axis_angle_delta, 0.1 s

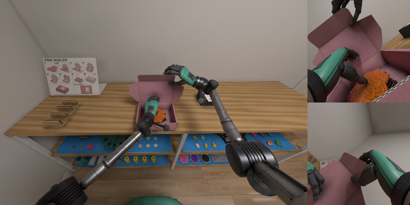R 635 -80 267, 48 80 -36, -12 47 88, 53, tips 18 13 124, 20 83 126, 4 81 125, -13 81 122, -27 83 109. L 604 -20 80, 73 -17 -66, -64 16 -75, 83, tips 15 0 125, 21 -99 126, 4 -98 126, -12 -97 122, -28 -99 105. Base. Head 0 37. Camera 121 0 547, 75 0 -67, 0 -100 0

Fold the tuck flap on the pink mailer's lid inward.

right position: -0.3 0.1 -0.7; rotation: 0.00 -1.00 0.05 9.5; gripper: 5.2; thumb: -0.4 0.1 0.0; index: 0.2 -0.1 0.0; middle: 0.0 -0.1 0.1; ring: 0.0 -0.2 0.0; little: 0.0 -0.1 0.0
left position: 0.2 0.1 -0.7; rotation: 0.26 0.93 -0.25 0.7; gripper: 9.6; thumb: 0.0 1.9 -0.5; index: 0.0 0.1 0.0; middle: 0.0 0.0 0.0; ring: 0.0 -0.7 -0.1; little: 0.0 0.0 0.0
base: 0.0 0.0 0.0
head: 0.1 0.0
